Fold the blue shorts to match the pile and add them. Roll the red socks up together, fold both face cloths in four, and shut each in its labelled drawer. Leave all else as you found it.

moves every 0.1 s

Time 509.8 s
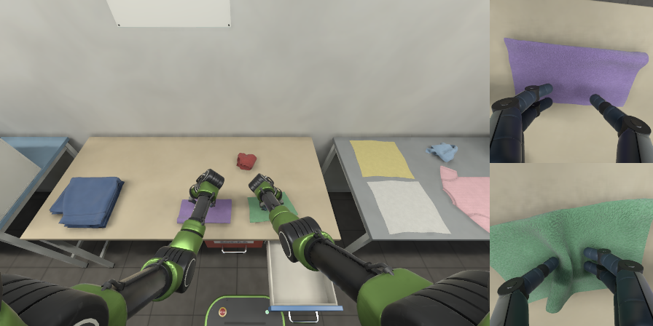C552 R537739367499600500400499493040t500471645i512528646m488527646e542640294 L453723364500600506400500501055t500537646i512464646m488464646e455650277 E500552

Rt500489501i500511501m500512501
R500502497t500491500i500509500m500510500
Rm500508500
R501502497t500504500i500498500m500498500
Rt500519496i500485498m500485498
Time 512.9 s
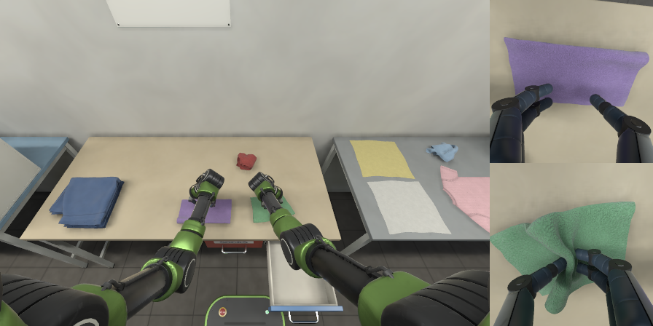C552 R537734366500600501400500493007t500487642i512512644m488511644e543643289 L453723363500600505400500501055t500537646i512464646m488464646e455650276 E500552

R501474496503501500500
R502474496503501500500
R502474496503501500500
R502473496503501500500
R503473494503501500500
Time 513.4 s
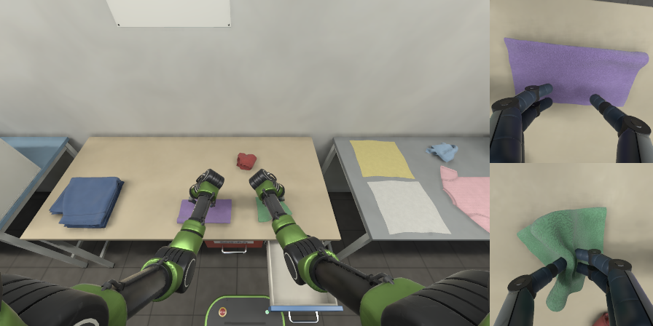C552 R537725365500600505400500494007t500487642i512512644m488511644e546648281 L453723363500600505400500501055t500537646i512464646m488464646e455650277 E500552

R503471493504501500500
R504471491504501500500
R504471491504501500500
R505471491504501500500
R504473492504501500500
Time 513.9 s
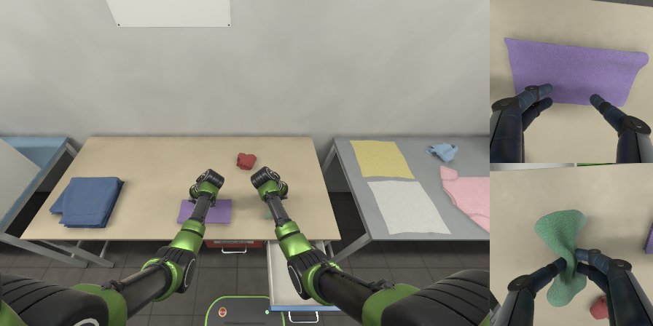C552 R539713363500599511400500496007t500487642i512512644m488511644e548651273 L453723363500600505400500501055t500537646i512464646m488464646e455650277 E500552

R503480494
hold
R501495498
hold
hold
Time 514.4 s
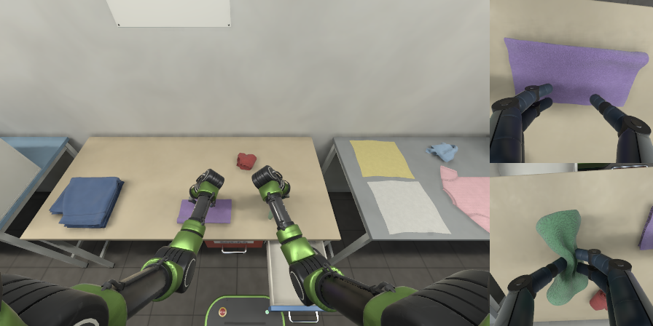C552 R539708361500599513400500496007t500487642i512512644m488511644e549652271 L453723363500600505400500501055t500537646i512464646m488464646e455650277 E500552

hold
hold
hold
hold
hold
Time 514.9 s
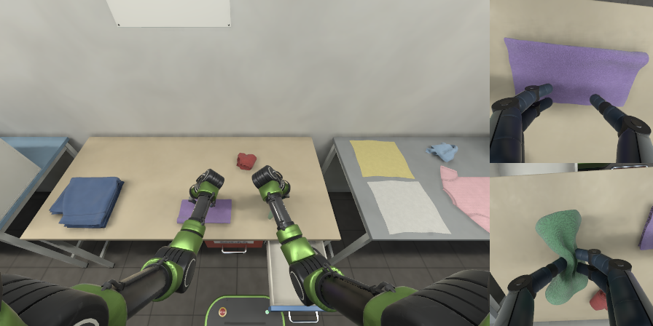C552 R539708361500599513400500496007t500487642i512512644m488511644e549652271 L453723363500600506400500501055t500537646i512464646m488464646e455650277 E500552

hold
hold
hold
hold
hold
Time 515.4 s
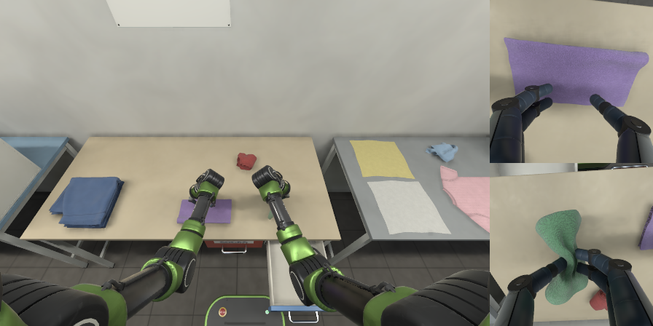C552 R539708361500599513400500496007t500487642i512512644m488511644e549652271 L453723363500600505400500501055t500537646i512464646m488464646e455650277 E500552

hold
hold
hold
hold
hold
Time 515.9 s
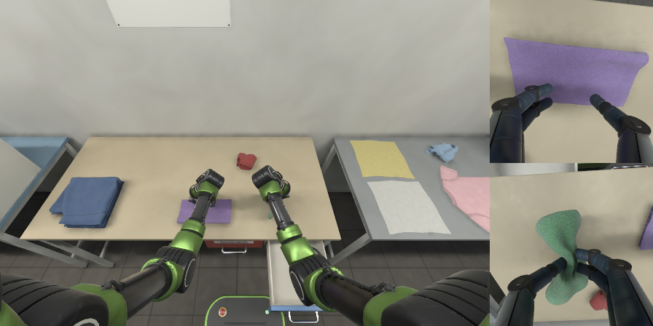C552 R539708361500599513400500496007t500487642i512512644m488511644e549652271 L453723363500600505400500501055t500537646i512464646m488464646e455650277 E500552

hold
hold
hold
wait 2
R502499483501501500500
R504500467
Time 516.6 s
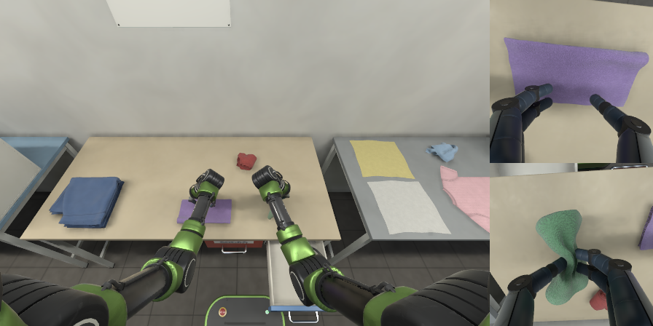C552 R539708361500599513400500496007t500487642i512512644m488511644e549652270 L453723363500600505400500501055t500537646i512464646m488464646e455650277 E500552

R506501454501501500500
R507500449501501500500
R507500448501501500500
R507501449501501500500
R507501449501502500500
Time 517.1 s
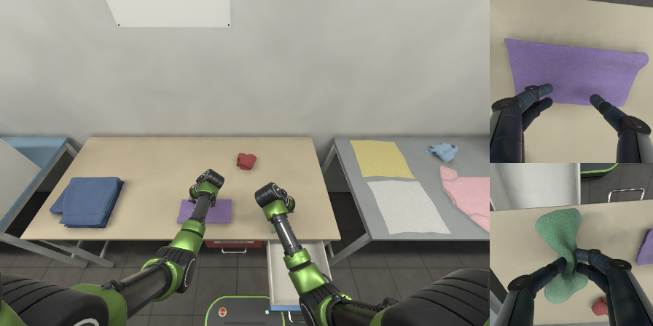C552 R542708342500599515400500498007t500487642i512512644m488511644e555657252 L453723364500600506400500501055t500537646i512464646m488464646e455650277 E500552

R507501449
R506501448501501500500
R507501448501501500500
R507501448501501500500
R507501449501501500500
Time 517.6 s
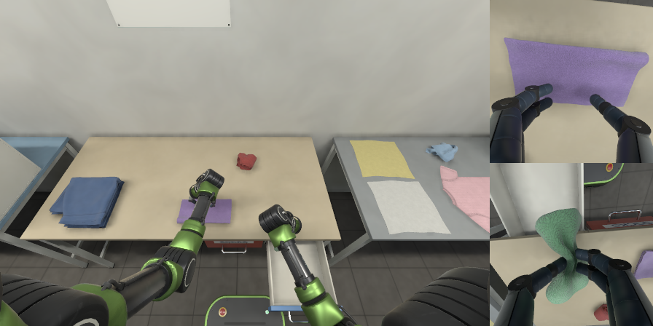C552 R544709324500599517400500499007t500487642i512512644m488511644e562657233 L453723364500600505400500501055t500537646i512464646m488464646e455650277 E500552

R506505455
R506509461499501500500
R505512466
R505513468498501500500
R505514468498500500500
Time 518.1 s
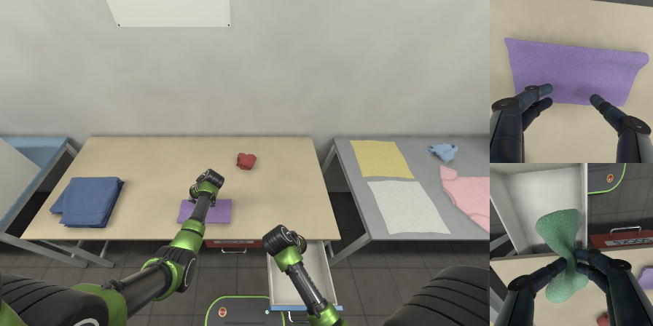C552 R547712306500599516400500501007t500488642i512512644m488511644e570654221 L453723364500600505400500501055t500537646i512464646m488464646e455650277 E500552

R505515469497500500500
R504520477497500500500
R502525486497500500500
R501530493496500500500
R500531497496500500500
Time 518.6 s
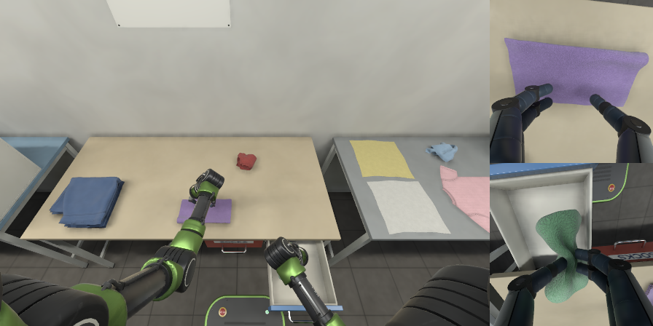C552 R548721298500599512400500500007t500487642i512512644m488511644e573653217 L453723364500600506400500501055t500537646i512464646m488464646e455650278 E500552

R499532498496500500500
R500532498496500500500
R500531498497500500500
R500531498497500500500
R500532498497500500500
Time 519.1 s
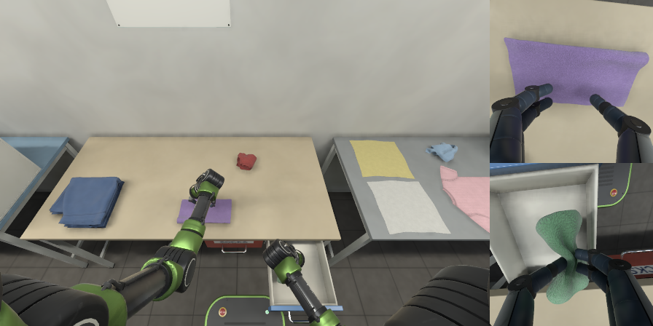C552 R548734297500600507400500500007t500488642i512512644m488511644e570654221 L453723364500600506400500501055t500537646i512464646m488464646e455650277 E500552

R500530498497500500500
R500522498
R500512498498500500500
hold
hold
